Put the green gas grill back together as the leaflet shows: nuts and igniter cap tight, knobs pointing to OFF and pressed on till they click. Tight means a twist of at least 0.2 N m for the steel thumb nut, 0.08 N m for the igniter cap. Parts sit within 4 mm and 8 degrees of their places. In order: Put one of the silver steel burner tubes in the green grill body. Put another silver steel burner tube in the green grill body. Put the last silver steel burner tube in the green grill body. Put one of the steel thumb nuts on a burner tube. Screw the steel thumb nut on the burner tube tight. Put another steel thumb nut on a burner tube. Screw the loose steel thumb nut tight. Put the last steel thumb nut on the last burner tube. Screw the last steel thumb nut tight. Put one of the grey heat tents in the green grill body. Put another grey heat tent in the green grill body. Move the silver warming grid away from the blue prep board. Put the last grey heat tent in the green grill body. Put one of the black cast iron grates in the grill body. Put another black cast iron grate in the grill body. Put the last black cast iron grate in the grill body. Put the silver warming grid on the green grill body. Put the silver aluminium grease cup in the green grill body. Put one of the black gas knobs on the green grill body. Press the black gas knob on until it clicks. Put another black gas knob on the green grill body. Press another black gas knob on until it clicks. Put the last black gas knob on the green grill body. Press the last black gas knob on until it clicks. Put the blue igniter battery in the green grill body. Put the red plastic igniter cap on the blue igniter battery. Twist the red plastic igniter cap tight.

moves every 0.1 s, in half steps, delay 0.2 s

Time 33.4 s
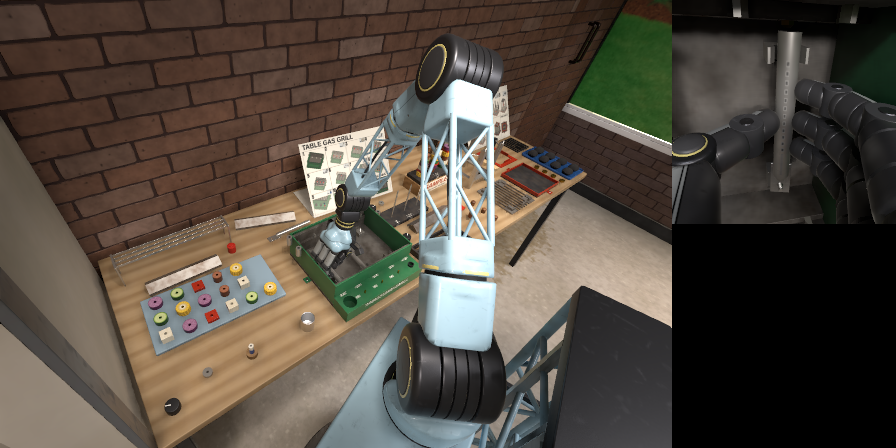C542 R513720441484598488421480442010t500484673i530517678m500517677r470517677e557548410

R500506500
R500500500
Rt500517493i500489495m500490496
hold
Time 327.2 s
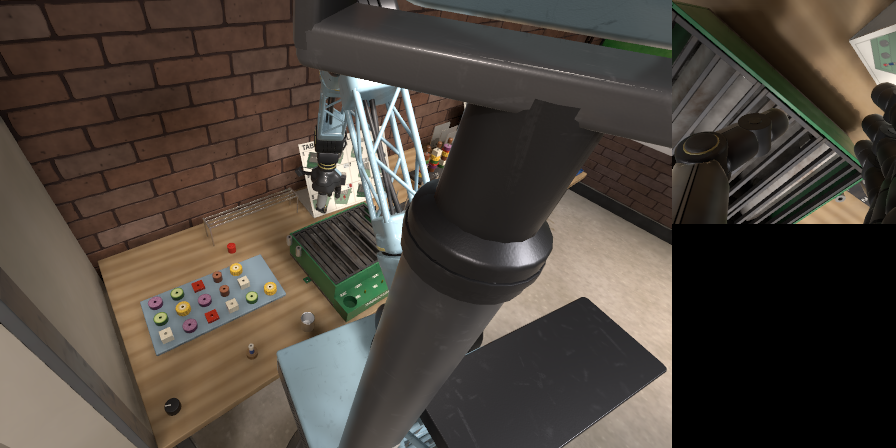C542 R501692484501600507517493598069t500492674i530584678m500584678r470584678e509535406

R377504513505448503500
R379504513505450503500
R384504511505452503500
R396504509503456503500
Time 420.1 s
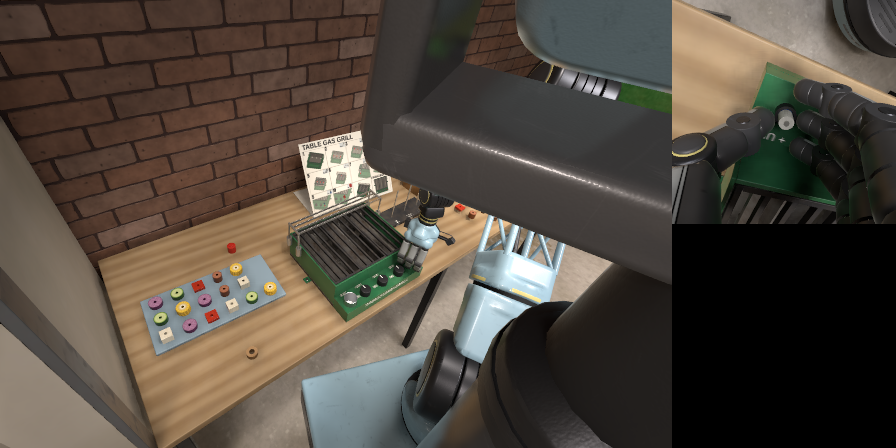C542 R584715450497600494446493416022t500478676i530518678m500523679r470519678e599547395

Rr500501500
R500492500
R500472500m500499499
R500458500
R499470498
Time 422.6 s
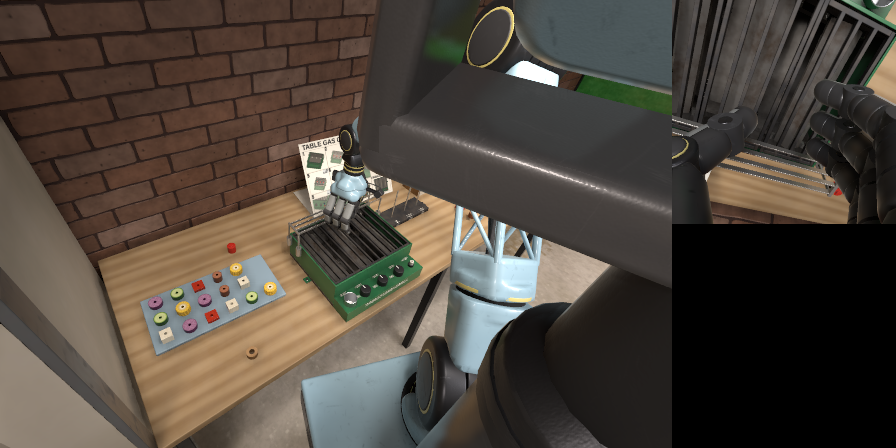C542 R518678456498600495445495417047t500463676i530534678m500534678r470534678e565530387

R370500511502500499500
R370500511e420528517
R370498511
R370500511502500501500
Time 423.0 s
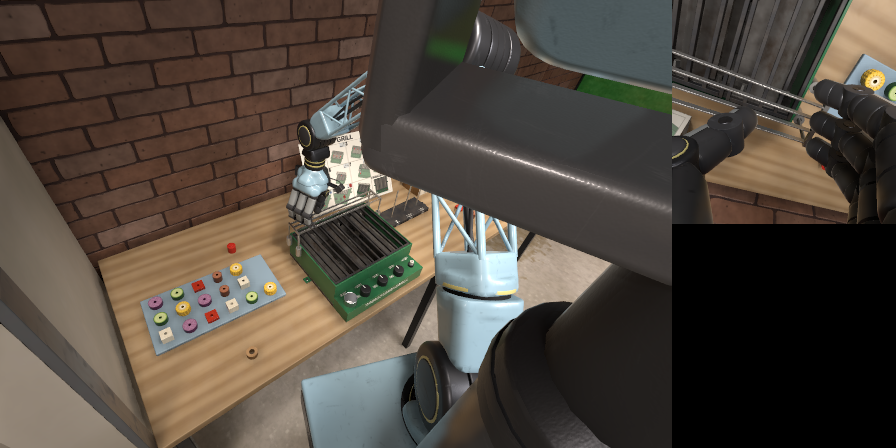C542 R490678459498600496445496417047t500463676i530534678m500534678r470534678e549536392

R370500513
R370502511504500499500
R370508511
R374522510
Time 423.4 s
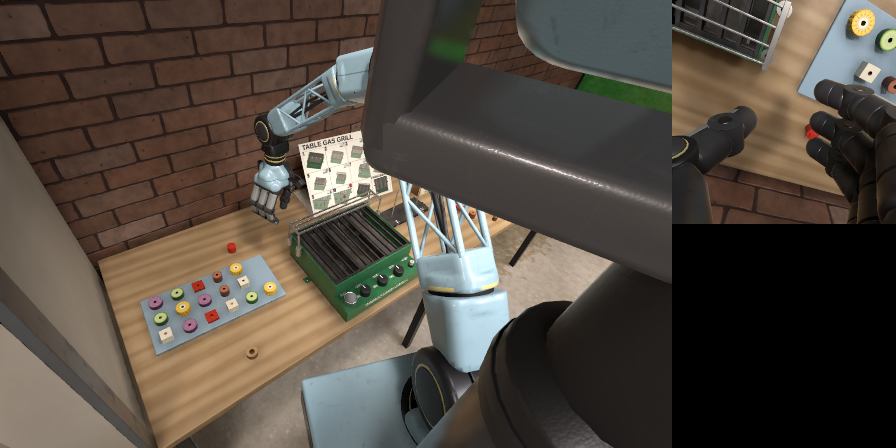C542 R462678461498600497445496417047t500463676i530534678m500534678r470534678e532544397

R382542512
R401572510502502501500
R424594505
R457600504
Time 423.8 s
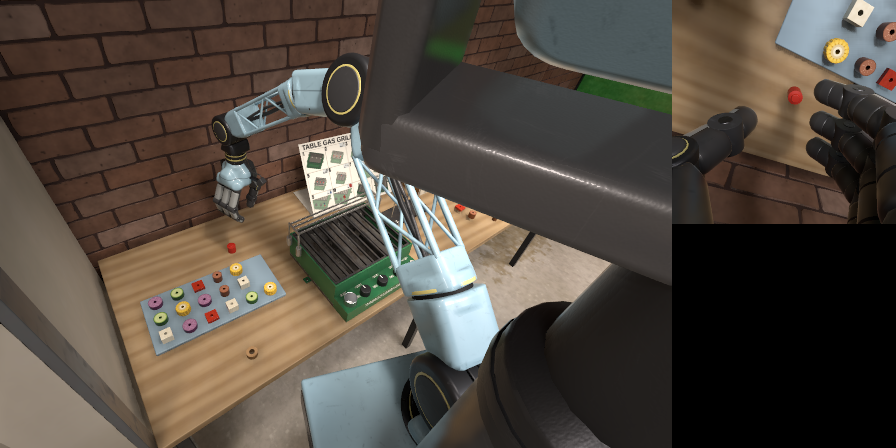C542 R435682464499600497445497417047t500463676i530534678m500534678r470534678e514559401

R484590503
R498570501
R500548500
R502526499
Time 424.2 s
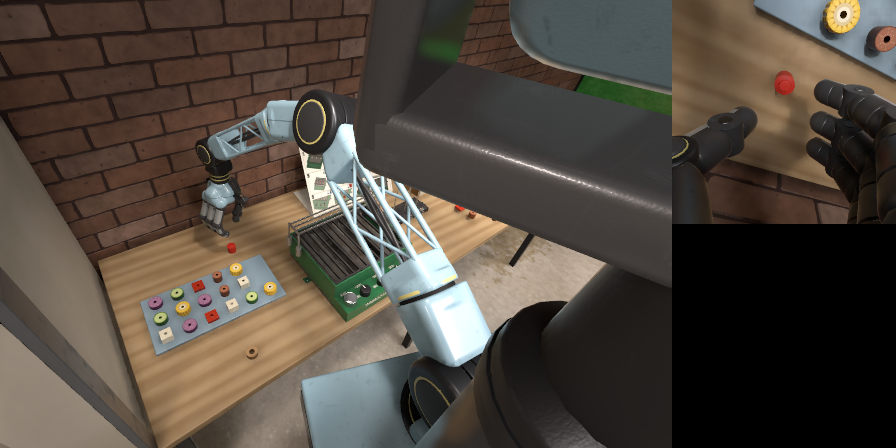C542 R423702465500600498444498417047t500463676i530534678m500534678r470534678e503575405

hold
hold
hold
R500520500
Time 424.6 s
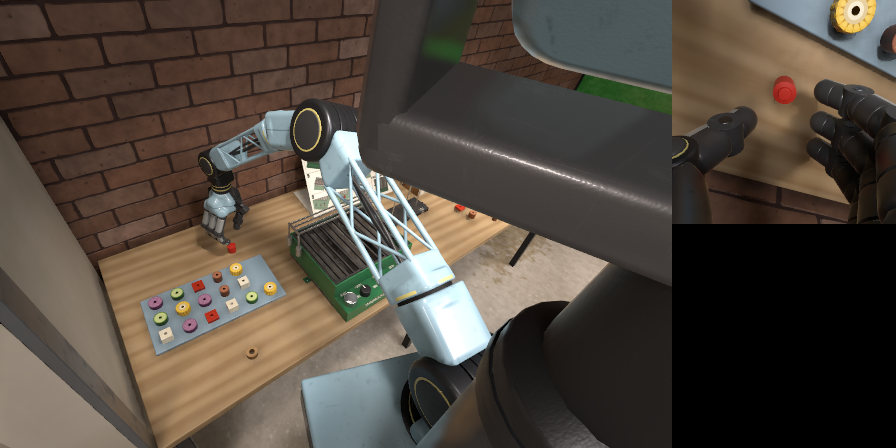C542 R423709464499600498444498417047t500463676i530534678m500534678r470534678e502579406

R499542498
R499558498
R499560498
R502556499
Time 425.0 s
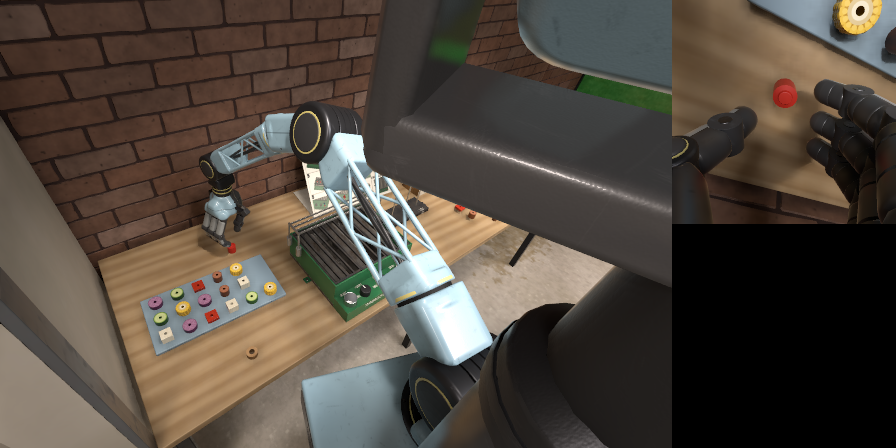C542 R423713464499600498444498417047t500463676i530534678m500534678r470534678e501581406

R502548499
R502534499
R502522499
R500512500
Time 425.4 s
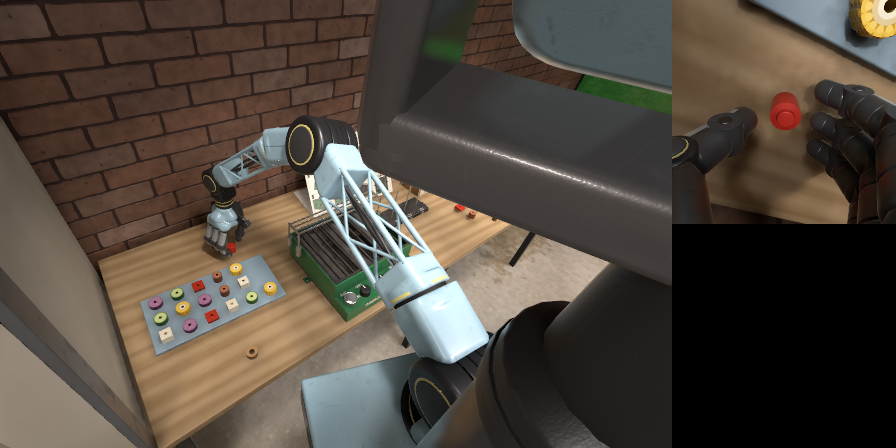C542 R423725464499600498444498417047t500463676i530534678m500534678r470534678e499589408

hold
R500500500
R502500499500498500500
hold
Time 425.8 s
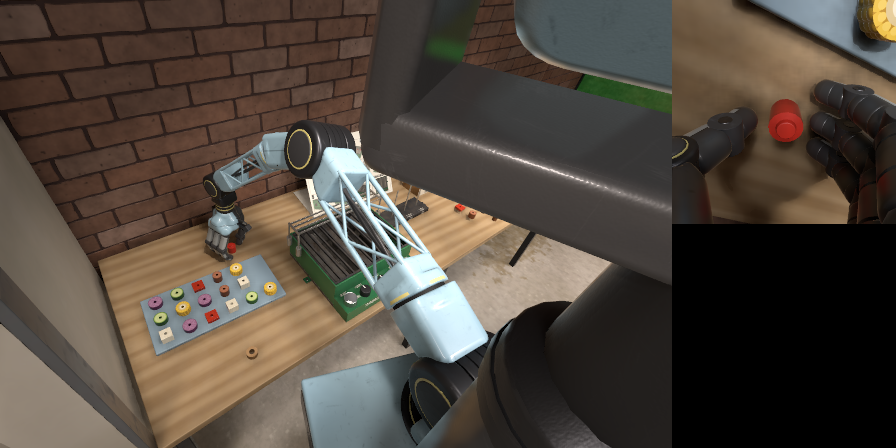C542 R423729464499600498444498417047t500464676i530534678m500534678r470534678e498591409

R500500500
Rt500502500i500498500m500498500r500498500
Rt500506500i500494500m500494500r500494500
Rt500509500i500491500m500491500r500491500
Rt500511500i500490500m500489500r500489500
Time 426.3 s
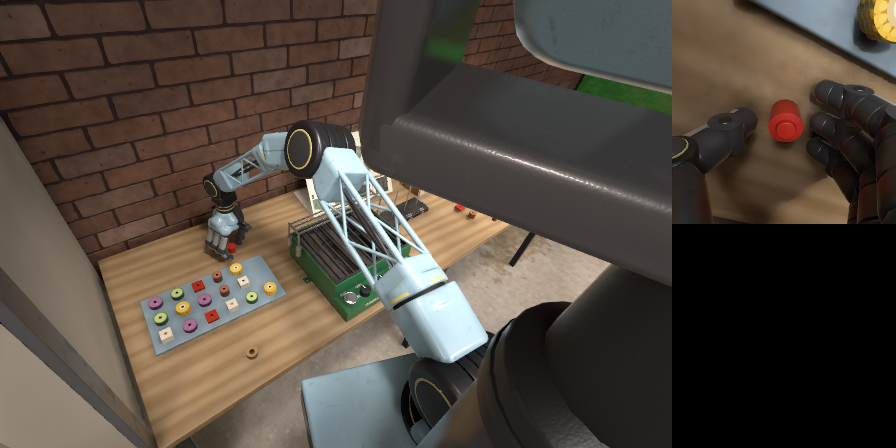C542 R423729464499600498445498417047t500464676i530534678m500534678r470534678e498591409

Rt500505500i500495500m500494500r500494500
Rt500505500i500495500m500494500r500494500
Rt500503499i500499499m500498499r500499499
Rt500508498i500497499m500496499r500497499
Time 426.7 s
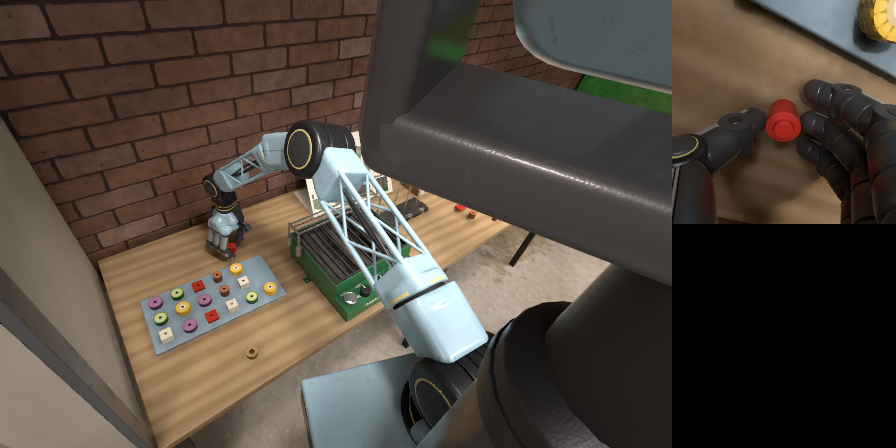C542 R423728464499600498445498417028t500473676i530524678m500524679r470523678e498591409

Rt500512495i500495498m500493497r500495498
Rt500513495i500495498m500492497
R500496500i500495499m500489497r500495499
R500472500t500509497m500487496
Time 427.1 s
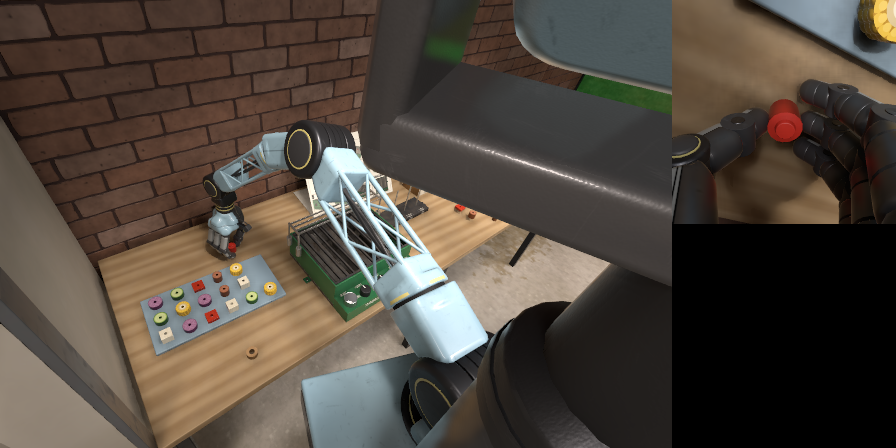C542 R423729464499600498445498417025t500476675i530521677m500524679r470519677e498591409

R500442500t500508498
R502410499m500486496
R502392499i500499500m500485496
R502378501
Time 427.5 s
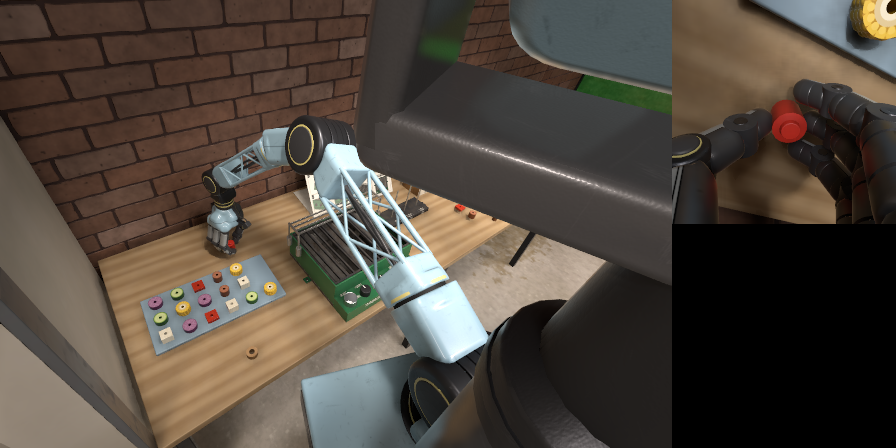C542 R423723464499600499445498417024t500478674i530516676m500526679r470515676e499587408

R508372500
R529372498
R553382495500502500500
R583406492t500508498m500486496
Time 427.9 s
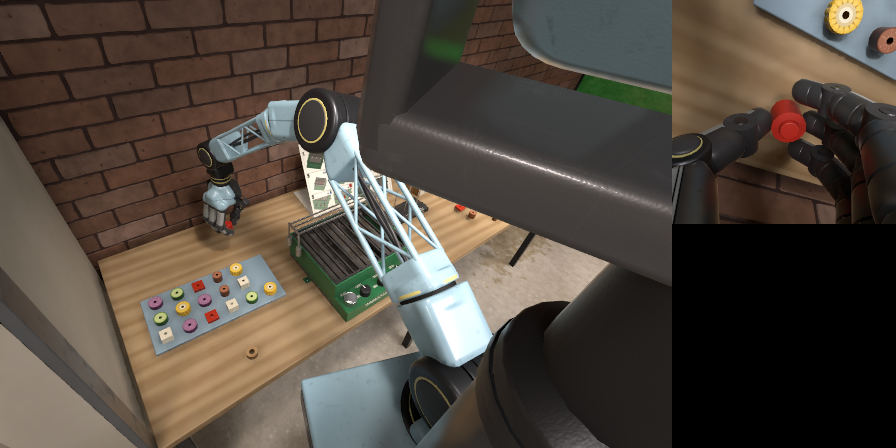C542 R424698464499600499445498417024t500478675i530515676m500525679r470515676e505571403

R605434490498502499500t500507498
R624466491496504499500i500501500
R633488490t500507498m500488496
R634502488t500506498r500501500
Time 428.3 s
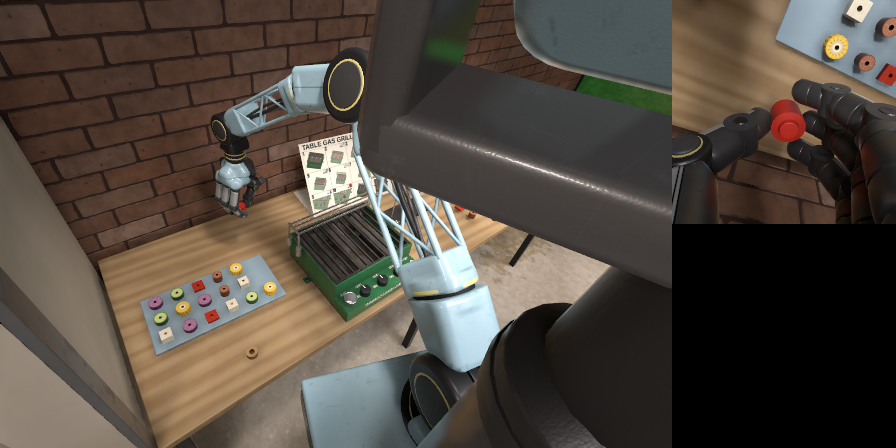C542 R440677462498600500444499417024t500478675i530515676m500525679r470515676e519552398

R632508488498502501500m500487496
R632510488498504501500
R634508488498504499500
R632508488t500507498
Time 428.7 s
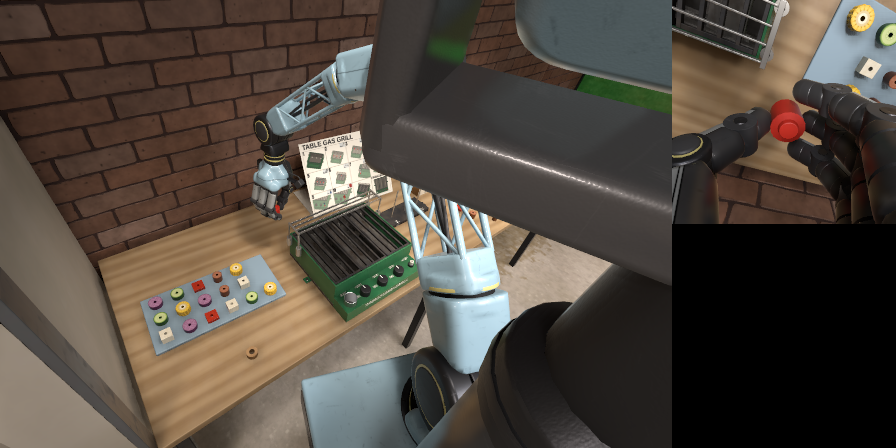C542 R468677460498600499442497418024t500477675i530516676m500525679r470515676e537540394

R632508488498502499500
R632508488498504501500
R632508488498504501500
R632508486
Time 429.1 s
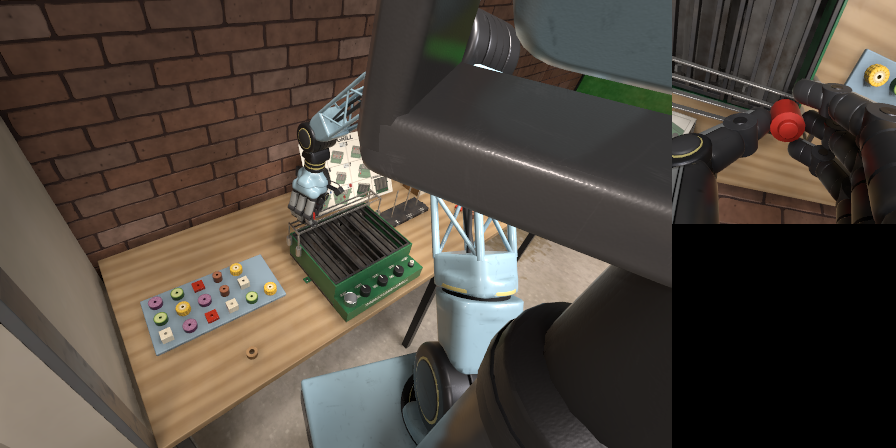C542 R497679457498600498441497420024t500477675i530516676m500525679r470515676e552533390

R632510486498502501500
R632508488498504501500
R632508488498504499500
R632508488498502499500
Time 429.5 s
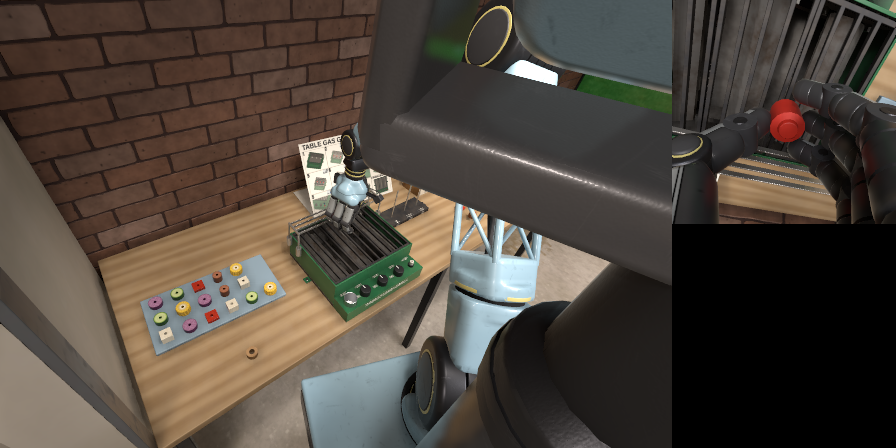C542 R526681455497600497439496421024t500477675i530516676m500525679r470515676e568529385

R630510489498502501500
R630516489498504501500
R628528488e554508492
R616548489499502498500
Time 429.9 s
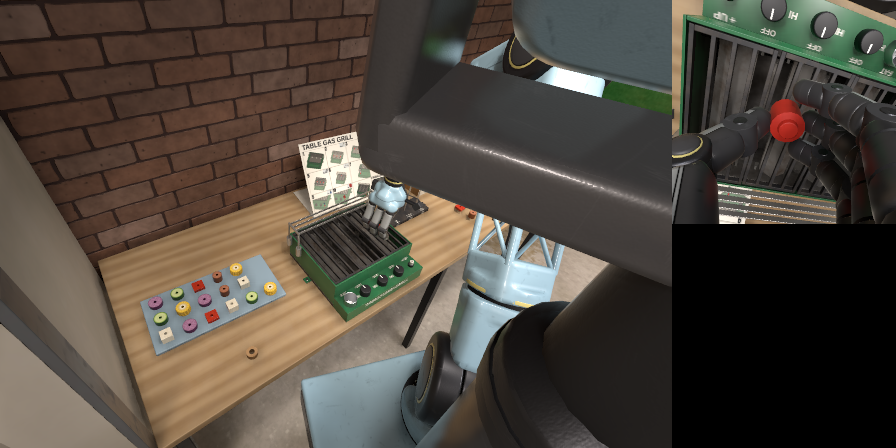C542 R554682452496600496437495422024t500477675i530516676m500525679r470515676e582528381

R602568491499502498500
R569582494500502500500
R539584497
R512568499
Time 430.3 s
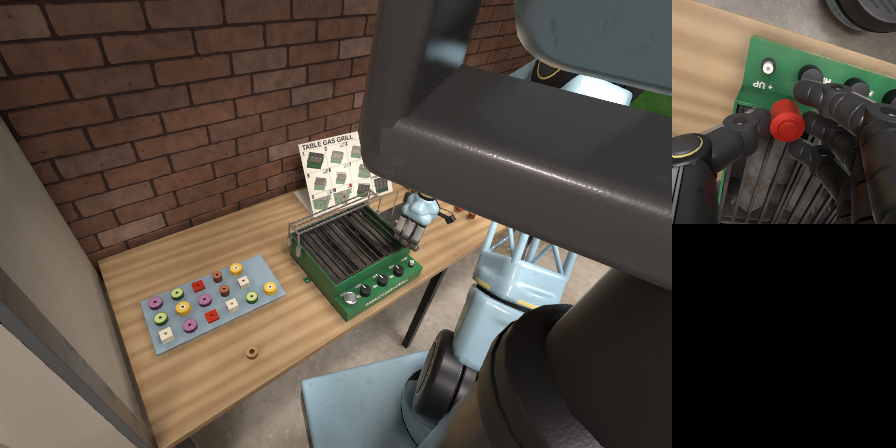C542 R579692450496600496436494423024t500477675i530516676m500525679r470515676e594533382

R500548500
R498524499
hold
hold
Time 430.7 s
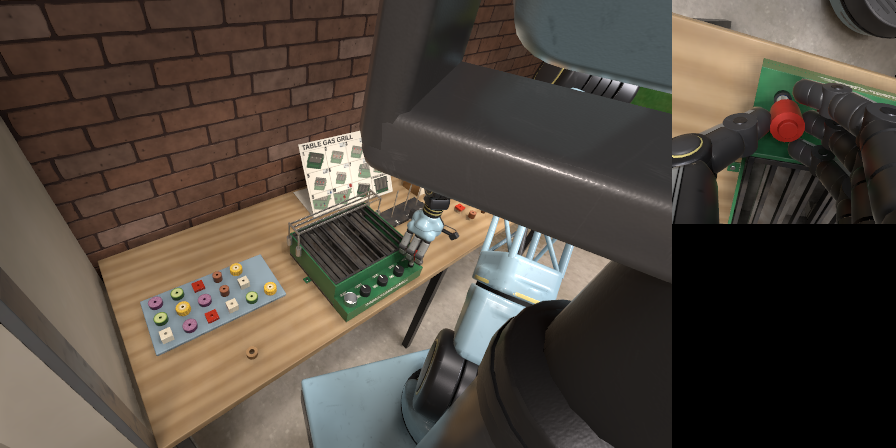C542 R584707449496600495436494424024t500477675i530516676m500525679r470515676e599541390

hold
R500502500
R501506502
R501508502
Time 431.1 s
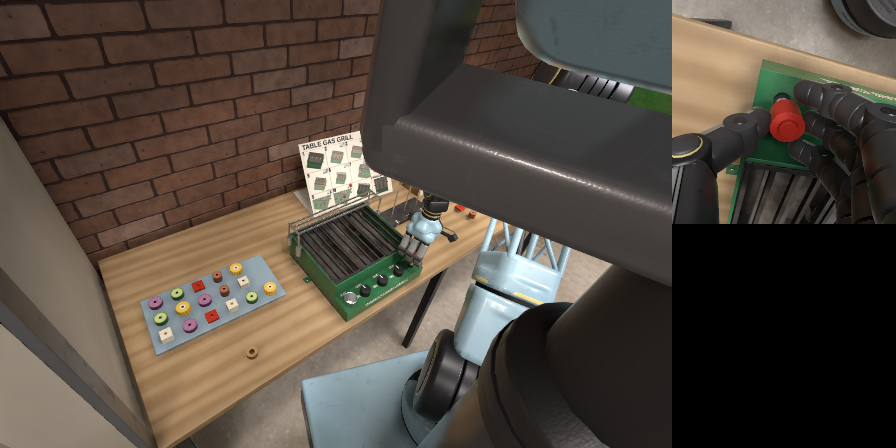C542 R584708449496600496435494424024t500477675i530516676m500525679r470515676e598542390

R501510502498500501500
R498512501
R498512501
R501512502
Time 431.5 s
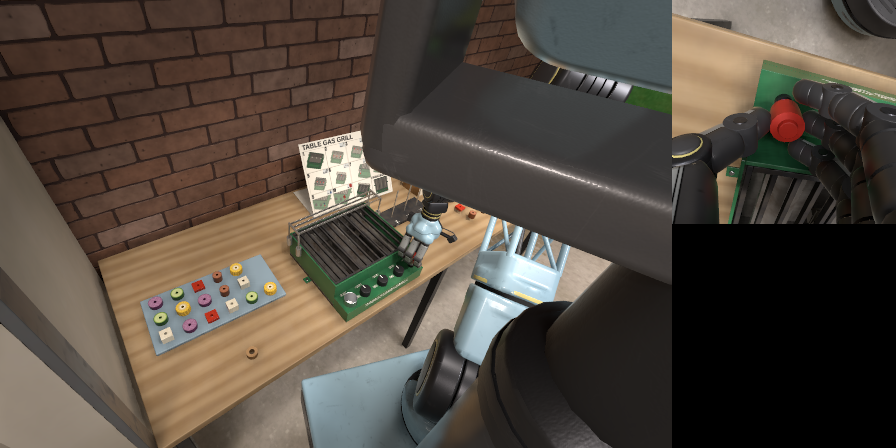C542 R584710449496600495435494424024t500477675i530516676m500525679r470515676e599543392

R501510502498500501500
R501510502
R500508500
R499506498t500506498m500486495
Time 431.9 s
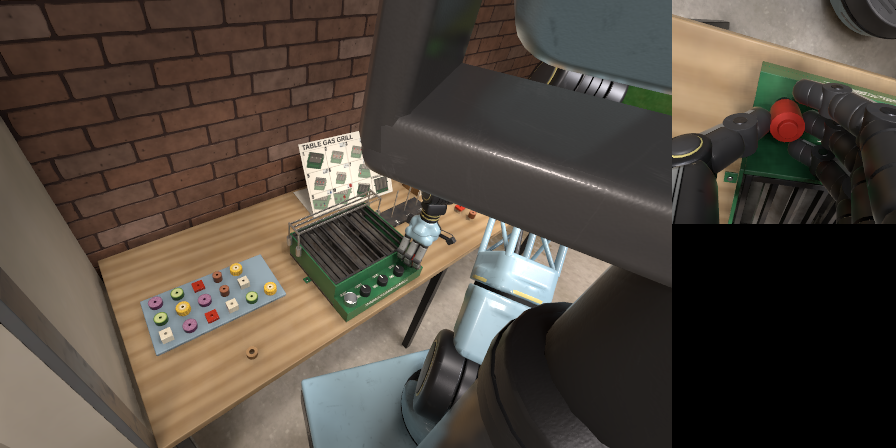C542 R584712450495600494435493424024t500477675i530516676m500525679r470515676e599545393

R500506500
R500506500
R500504500
R498504501t500508498i500499500r500499500
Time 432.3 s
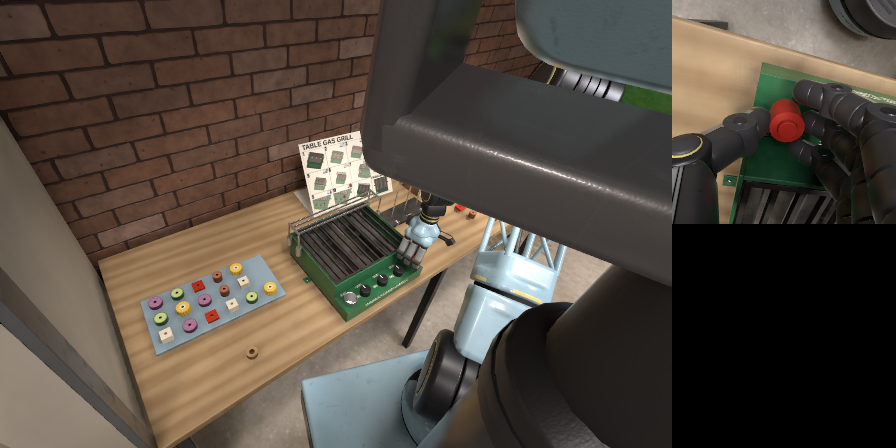C542 R584714450495600494435492424024t500477675i530516676m500524679r470515676e599546394

R498506501t500509498m500486496
R500508500t500510497
R500498500m500487496r500499500
hold
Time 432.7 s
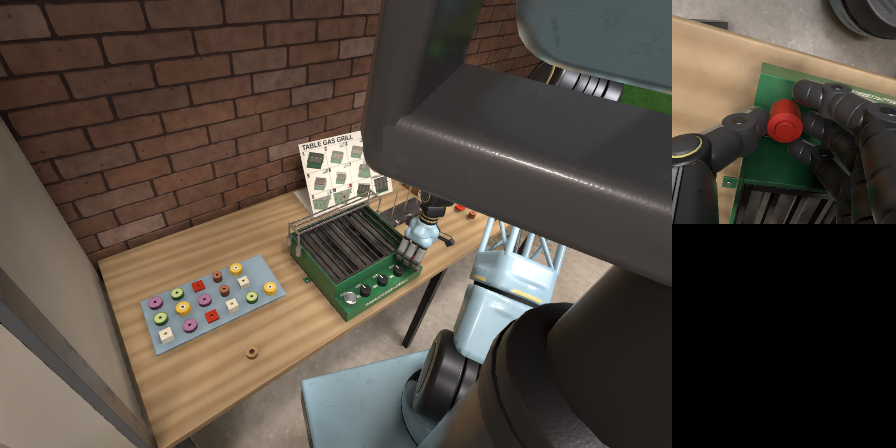C542 R584715450495600494435492424024t500476676i530515676m500523678r470515676e599547395

hold
hold
hold
hold
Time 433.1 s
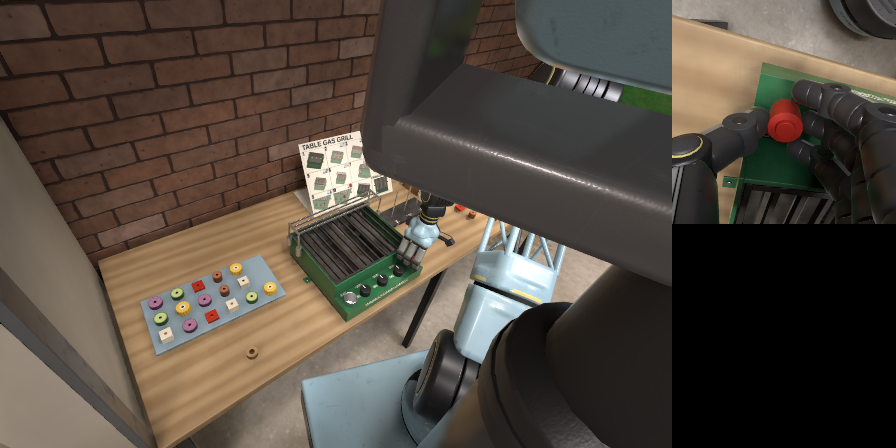C542 R584715450495600494435492424024t500476676i530515676m500524678r470514676e599547395

R499494498t500508498i500501500m500489497r500501500
R499486498t500507498
R499488498501502498500t500506498
Ri500501501m500490497r500501501
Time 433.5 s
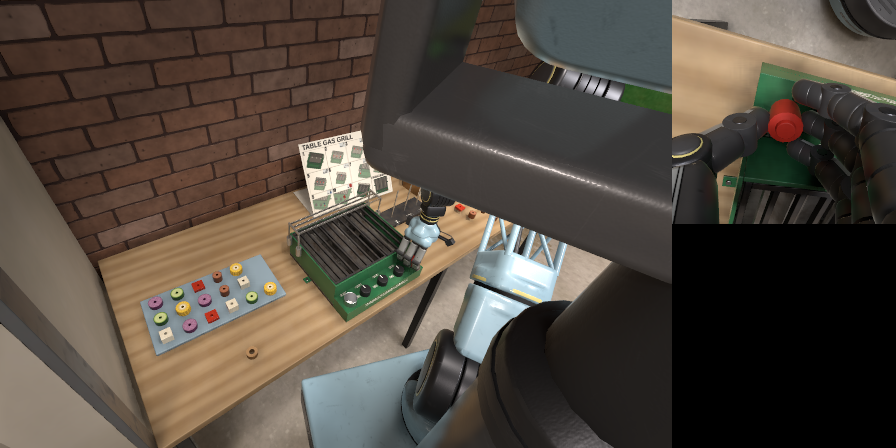C542 R584714450495600494435492424024t500476676i530515676m500524678r470515676e599547394

R498500501500500500500i500501501m500489497
hold
Rt500505498m500490497
Rt500505499i500501500m500491498r500501500
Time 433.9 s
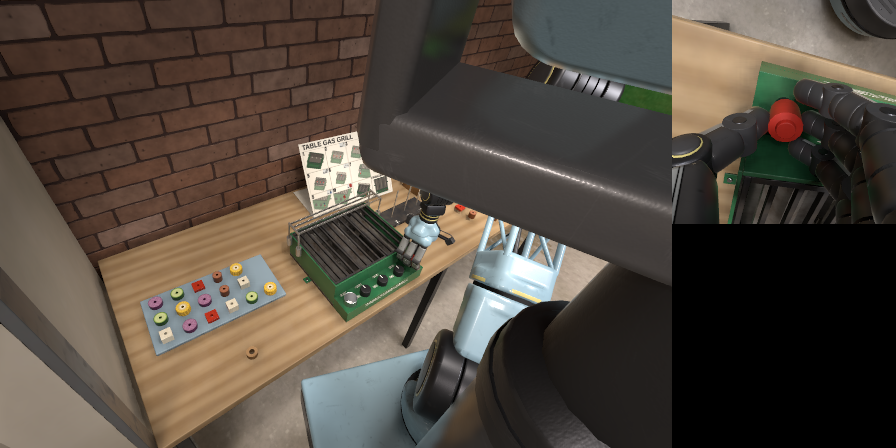C542 R584713450496600494435493424025t500476676i530517677m500524678r470516677e598545394

R499504498503500497500
R499506498507500494500t500505499m500490497
R498506499m500491497
R498504499t500505498m500492497
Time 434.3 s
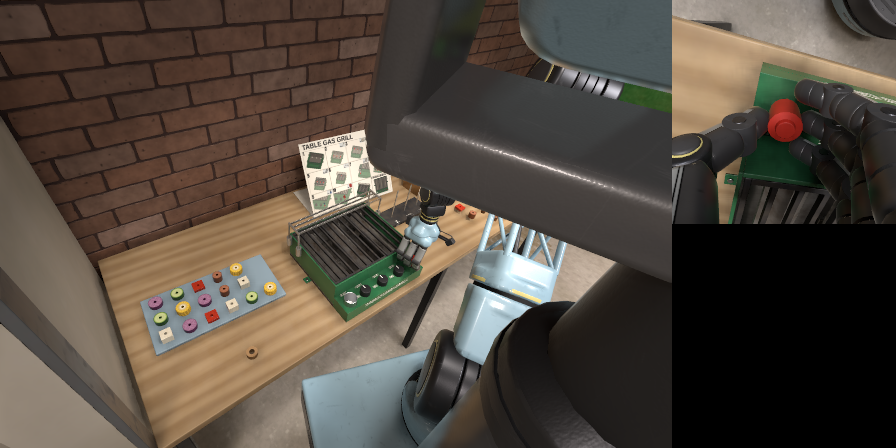C542 R584713449497600496435495424025t500476676i530518677m500524679r470517677e598545394

R502504499t500504498i500501500m500492498r500501500
R500504500
R500504500t500505498m500491497
R500506500t500508498i500498500m500490497r500498500
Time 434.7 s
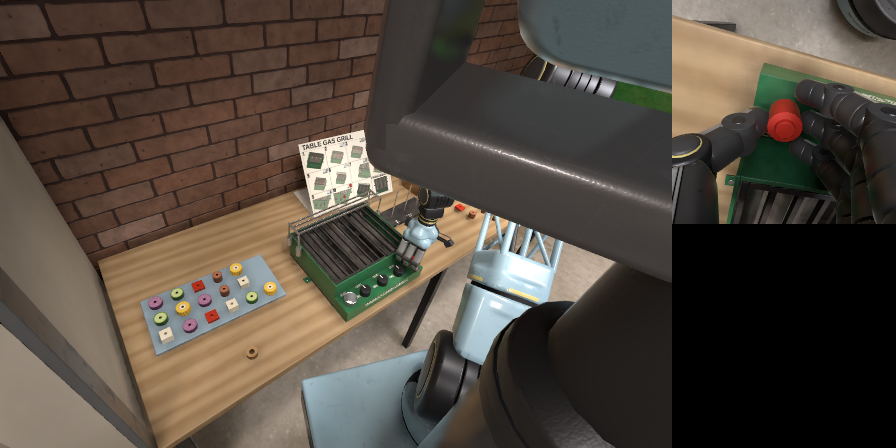C542 R584714449499600497435497424025t500475676i530518677m500524679r470517677e595545395

R500506500t500510497i500497499m500489496r500497499
R500506500t500511497m500488496
R500500500t500509498m500489497
Rt500508498
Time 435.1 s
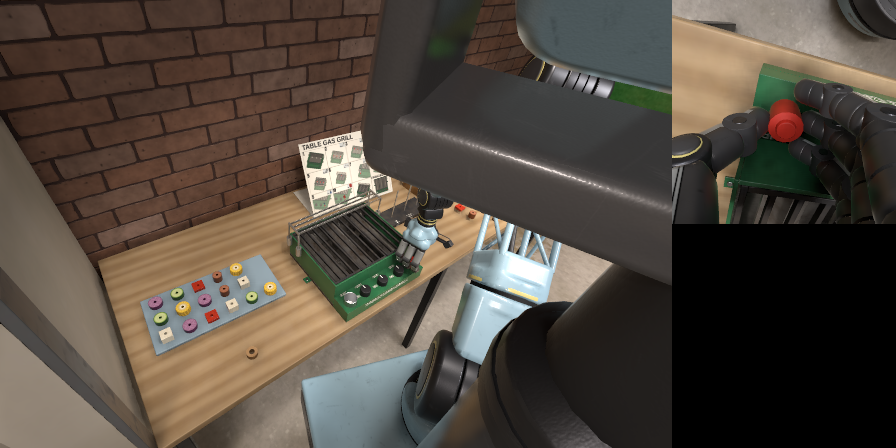C542 R584715449499600497435497424024t500477676i530516676m500524678r470515677e595545395

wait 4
Rt500506498m500490497
Rt500503499m500496499
Rt500499500m500501500
Ri500501500r500501500
Rt500499500i500502500m500501500r500502500
Rt500499500m500501500
Rt500498500i500503500m500502500r500503500
Rt500494500i500507501m500505500r500508501
Rt500493499i500509501r500510501
Rt500495499i500508501m500502499r500509501
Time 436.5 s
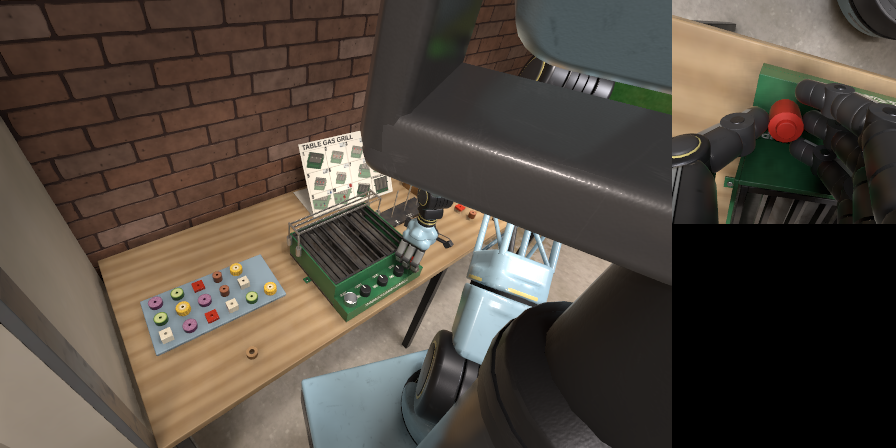C542 R584715449499600497435497424030t500474676i530519676m500527679r470518676e595545395

Rt500498500m500499499
Ri500503501
R500498500
R500484500r500501500
R500464500i500501500
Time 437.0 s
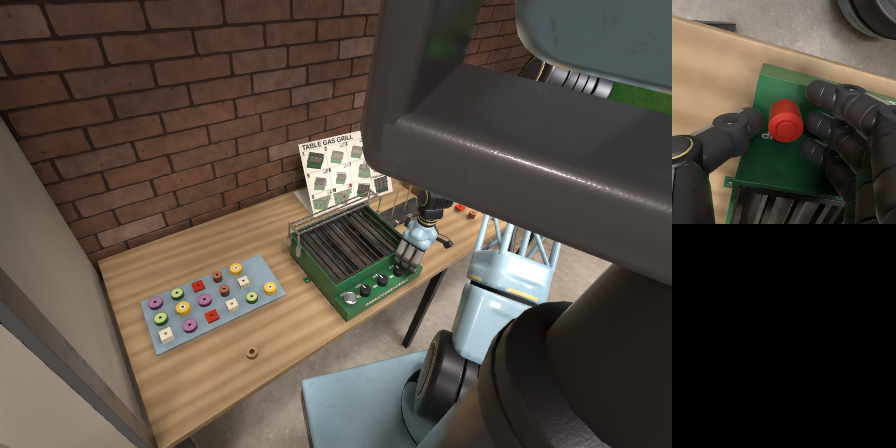C542 R584715449499600497435497424038t500468676i530528678m500530678r470528678e595545395

R500450500
R499446498
R500462500
R500486500500500500500
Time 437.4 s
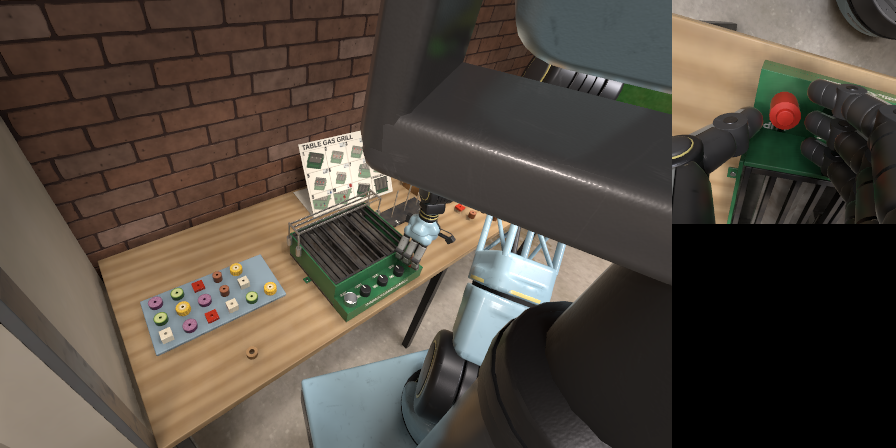C542 R584709449499600497435497424038t500468676i530529678m500529678r470529678e595541391

hold
hold
Rt500493500i500494500m500493500r500494500
Rt500483502i500489497m500489497r500489497
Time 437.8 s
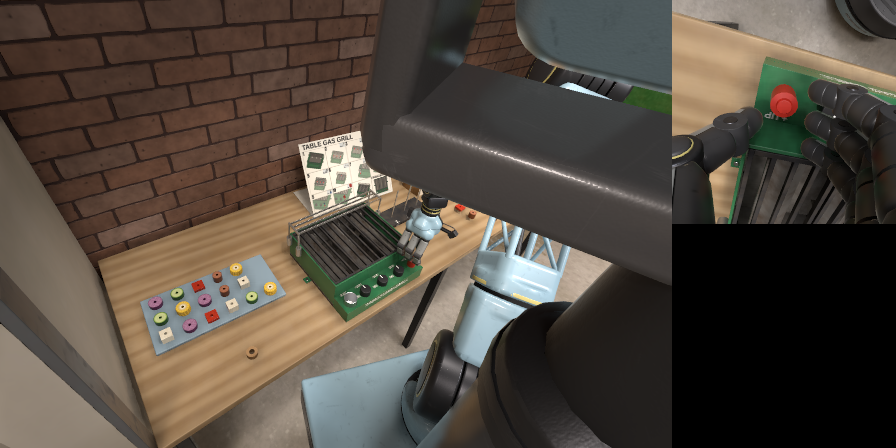C542 R584704449499600497435497424038t500468676i530529678m500529678r470529678e595538388

Rt500483502i500489497m500489497r500489497
Rt500484500i500489496m500489496r500489496
Rt500486499i500489496m500489496r500489496
Rt500489498i500489495m500489495r500489495
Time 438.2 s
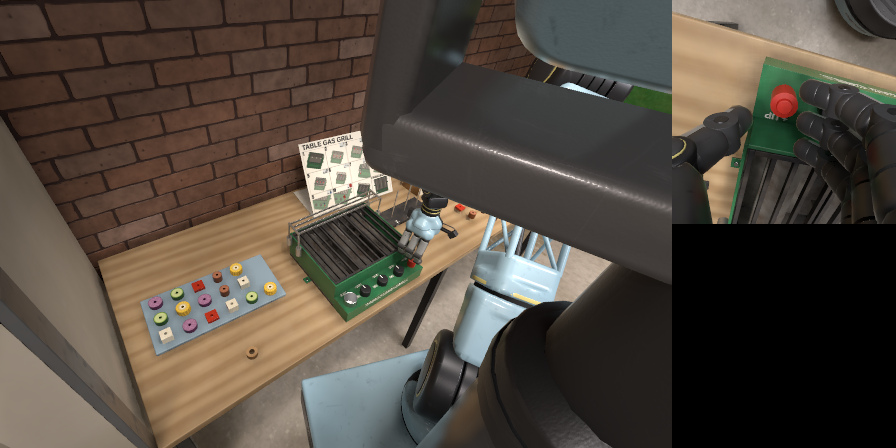C542 R584704449499600497435497424041t500456678i530520676m500520676r470519676e595538388

Ri500490495m500490495r500490495
Ri500490495m500490495r500490495
Ri500490495m500490495r500490495
Ri500490494m500490494r500490494
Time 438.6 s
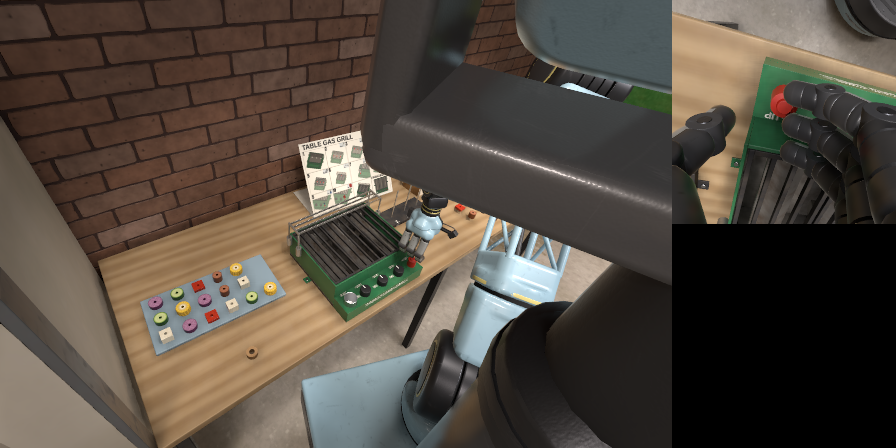C542 R584704449499600497435497424041t500443676i530507670m500507670r470506670e595538388

Ri500491494m500491494r500491494
Ri500491494m500491494r500491494
R500498500500502500500i500492494m500492494r500492494
R501496502497514503500i500494494m500494494r500494494
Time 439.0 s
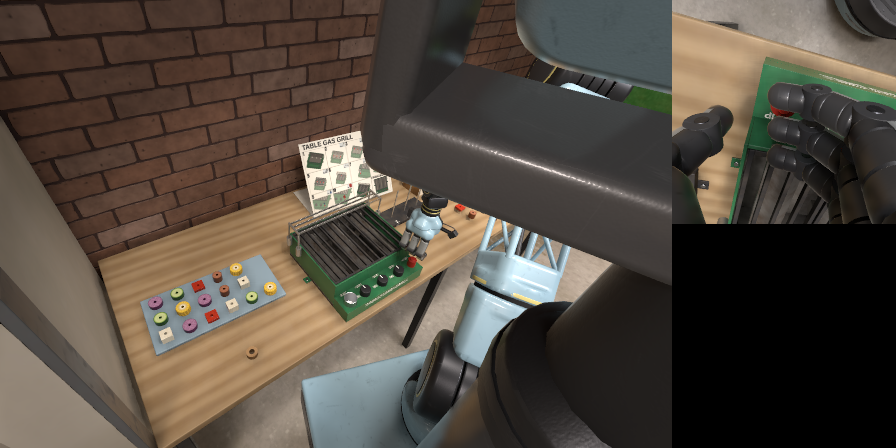C542 R584704449499600497435497424030t500441676i530495663m500495663r470494663e595538388

R501496504493528506500
R504494505493542510500i500497496m500497496r500498496
R504492505491554513500
R504492505491564517500i500499498
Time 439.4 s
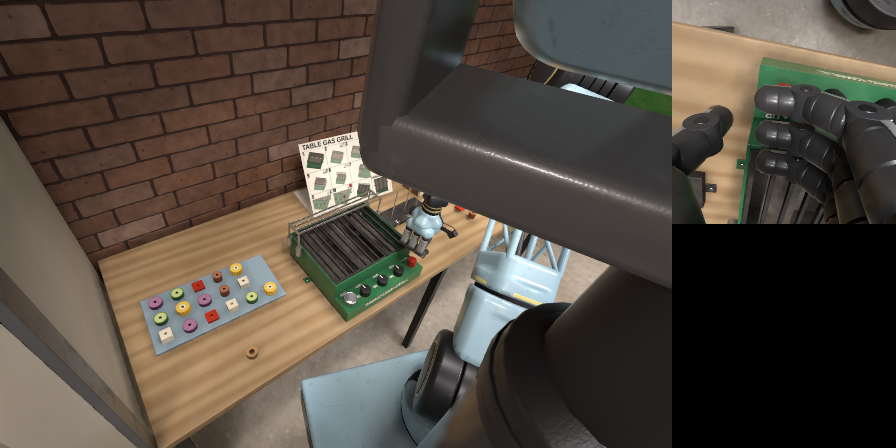C542 R584704450496600495427494432022t500441676i530487657m500487657r470486656e596539388

R504494505492568521500
R506496505494568523500
R507494504498570521500
R507496502500570523500
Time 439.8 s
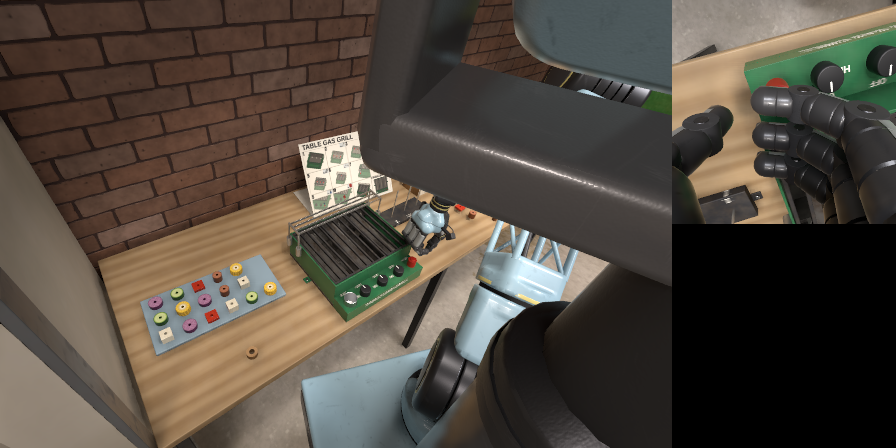C542 R584702451482598494406481471021t500441676i530485654m500485654r470485654e603541387

R504500501505570524500
R506504498507570523500
R505504496508570521500
R503508497511566518500
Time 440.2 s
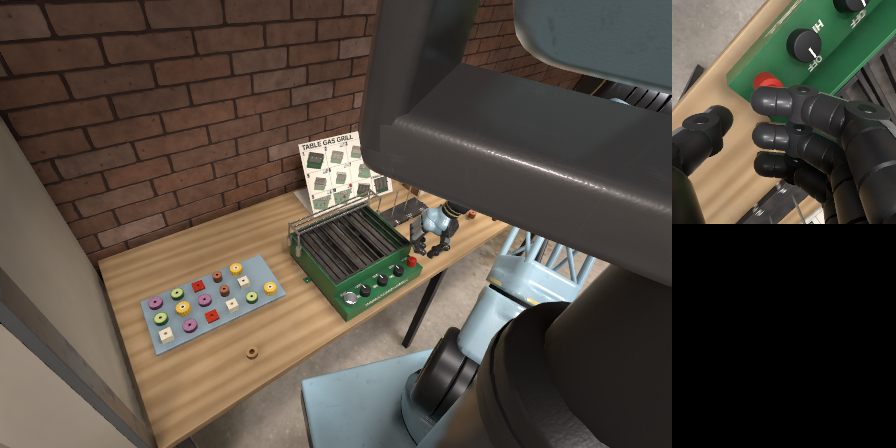C542 R585701452467594508408466520020t500441676i530485654m500485654r470485654e614541381

R502512499513558515500
R497520503512544511500
R494526508509532508500
R491522513506516505500
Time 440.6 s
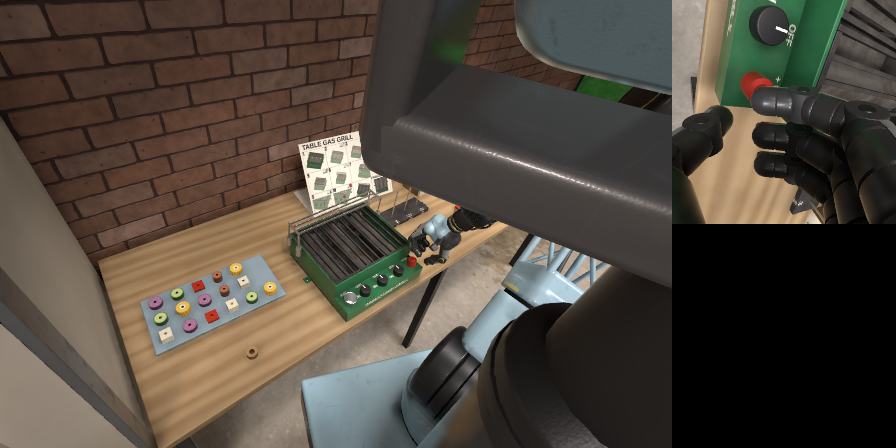C542 R586703453464588531433453557020t500441676i530485654m500485654r470485654e629544372

R490514515
R480508516
R466506512
R451502489
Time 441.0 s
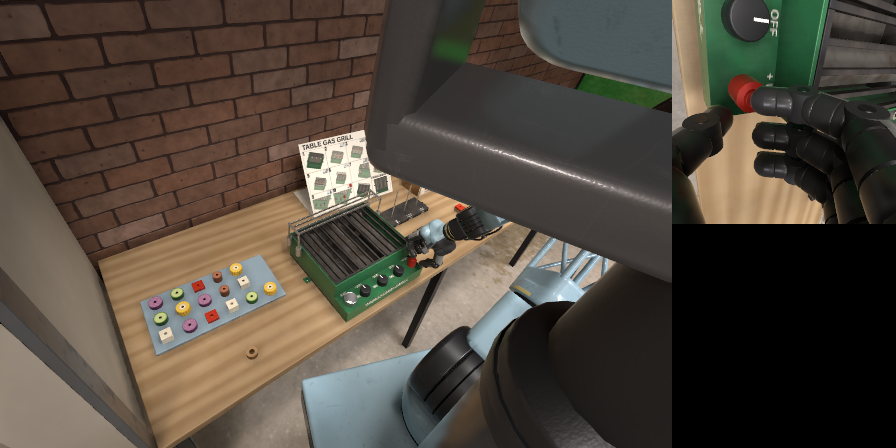C542 R585707455466585539444448564020t500441676i530485654m500485654r470485654e637552371

R439500464t500503501
R455502459t500511502
R493502471t500516502
R534494488t500513501
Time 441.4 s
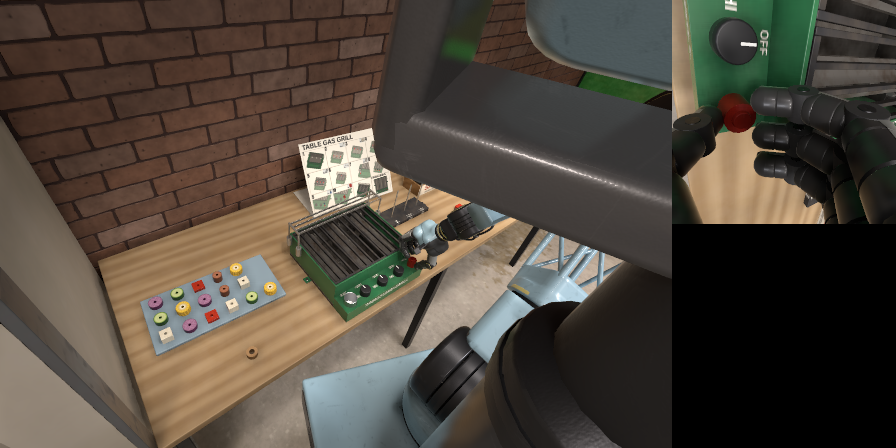C542 R577707453467586539443449564028t500434675i530485654m500485654r470485654e635551373

R546490507501502502500t500501500
R539498528t500495499
R526506540t500488498
R499508534t500487498
